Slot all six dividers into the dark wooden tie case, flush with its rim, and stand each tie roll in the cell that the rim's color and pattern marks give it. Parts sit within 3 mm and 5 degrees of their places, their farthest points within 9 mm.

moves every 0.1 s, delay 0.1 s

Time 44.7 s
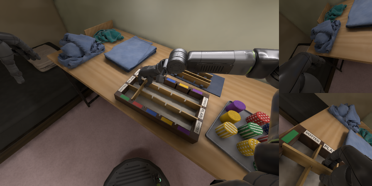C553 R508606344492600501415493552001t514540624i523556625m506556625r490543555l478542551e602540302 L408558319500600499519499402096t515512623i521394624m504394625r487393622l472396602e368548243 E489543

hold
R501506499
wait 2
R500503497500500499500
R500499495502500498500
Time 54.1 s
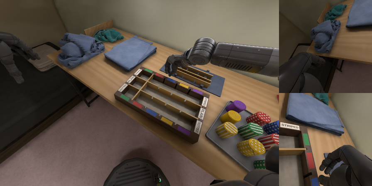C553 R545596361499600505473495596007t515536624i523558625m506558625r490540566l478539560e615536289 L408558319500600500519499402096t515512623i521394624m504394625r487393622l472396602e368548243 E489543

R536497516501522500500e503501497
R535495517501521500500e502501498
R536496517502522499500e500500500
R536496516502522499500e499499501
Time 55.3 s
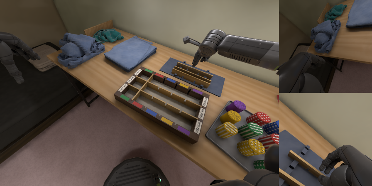C553 R588596383505600508555490583007t515536624i523558625m506558625r490540566l478539560e614537291 L408558319500600499519499402096t515512623i521394624m504394625r487393622l472396602e368548243 E489543

R512509505
R504503501
R501499499501500500500
R500498499
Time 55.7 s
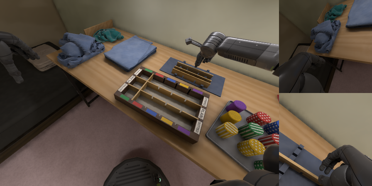C553 R592599384506600508556490582007t515536624i523558625m506558625r490540566l478539560e613537291 L408558319500600499519499402096t515512623i521394624m504394625r487393622l472396602e368548243 E489543

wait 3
R499498499
hold
hold
R498503498
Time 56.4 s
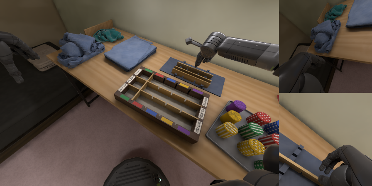C553 R592598384506599508556490582007t515536624i523558625m506558625r490540566l478539560e613537291 L408558319500600499519499402096t515512623i521394624m504394625r487393622l472396602e368548243 E489543

R496508497
R496513497
R497514497
R499514498500499500500
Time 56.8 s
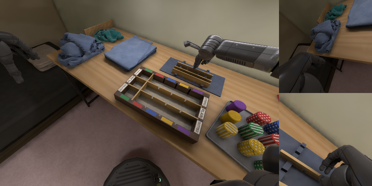C553 R590603383506599508557490582007t515536624i523558625m506558625r490540566l478539560e613539292 L408558319500600499519499402096t515512623i521394624m504394625r487393622l472396602e368548243 E489543

R499511499
R500508499
Rt500503500i500498500m500497500
R500501499t500505500i500496500m500495500
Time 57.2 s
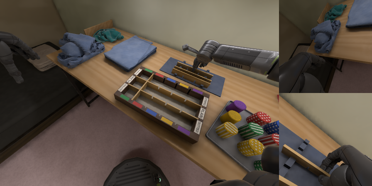C553 R590606383506600508556490582008t515536624i523559625m506559626r490540566l478539560e613540292 L408558319500600499519499402096t515512623i521394624m504394625r487393622l472396602e368548243 E489543

Rt500505500i500501500m500499500
Rt500505500i500501500
Rt500505498i499497499m500496498l500500499
Rt501510496i499493498m499492497r500500497l501500497
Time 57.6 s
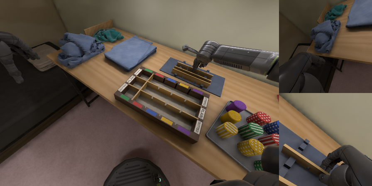C553 R590607383506600508556490582003t515540625i524558625m506558626r490540566l478539560e613540292 L408558319500600499519499402096t515512623i521394624m504394625r487393622l472396602e368548243 E489543

Rt501514494i499490497m499489495
R500499499i499493498r500500497
Rt502515494r500500497l501500497
R500498499m500492496
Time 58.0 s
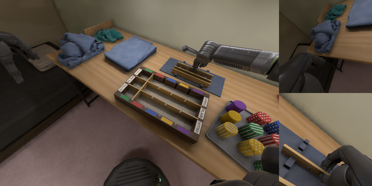C553 R590607383506600508556490582001t515540624i524556625m506556625r490540562l479539556e613540292 L408558319500600499519499402096t515512623i521394624m504394625r487393622l472396602e368548243 E489543

R500491499r500500497
R500482499i499493497r500500497l500500498
R499467499e501486496
R498457498
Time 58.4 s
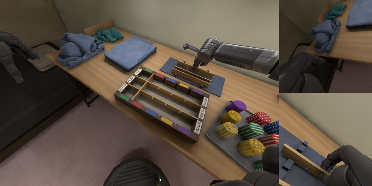C553 R590602383506600508556490582001t516540624i524556625m507556625r490540559l479539553e613539291 L408558319500600499519499402096t515512623i521394624m504394625r487393622l472396602e368548243 E489543

R493451494500495500500r500501498l500501498
R486455489499490500500
R479469483499485500500
R474484480500481500500r499501499l500501499
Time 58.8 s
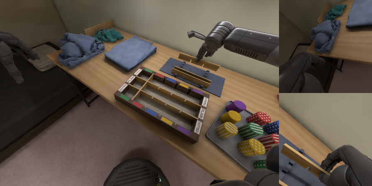C553 R587587381505600508549490587001t516540624i524556625m507556625r491540557l479540552e615535289 L408558319500600499519499402096t515512623i521394624m504394625r487393622l472396602e368548243 E489543

R473495478500480500500
R472499478500479500500
R471499478499479501500r500502499l500501500e509502488
R471500478499479501500e508501489
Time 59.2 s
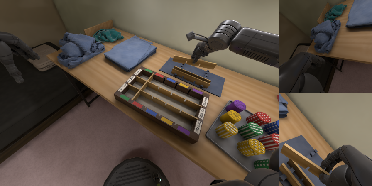C553 R575585372502600509521491597001t516540624i524556625m507556625r490541556l478541551e620536282 L408558319500600499519499402096t515512623i521394624m504394625r487393622l472396602e368548243 E489543

R471499478500479500500e506500491
R471500477500479500500
R471499478500479500500
R472499478499479500500
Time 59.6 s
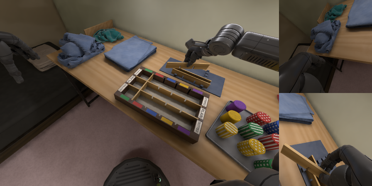C553 R564585364500600509494491599001t516540624i524556625m507556625r490543556l478542551e622536279 L408558319500600499519499402096t515512623i521394624m504394625r487393622l472396602e368548243 E489543

R472500478499479500500
R472500478500479500500
R471500478500479500500
R472499478500479501500
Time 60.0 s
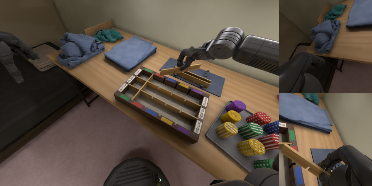C553 R553585356498600509467491594001t516540624i524556625m507556625r490543556l478542551e623537278 L408558319500600499519499402096t515512623i521394624m504394625r487393622l472396602e368548243 E489543

R472499478499479501500
R472499478499479500500e498496502
R471499478500479500500
R471499478500479500500
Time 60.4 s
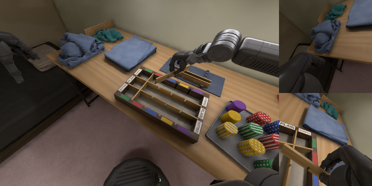C553 R542585348496600507443492581001t516540624i524556625m507556625r490543556l478542551e623536279 L408558319500600499519499402096t515512623i521394624m504394625r487393622l472396602e368548243 E489543

R471500478500479500500
R471501478500480500500
R470505477500480500500
R469510476500481500500
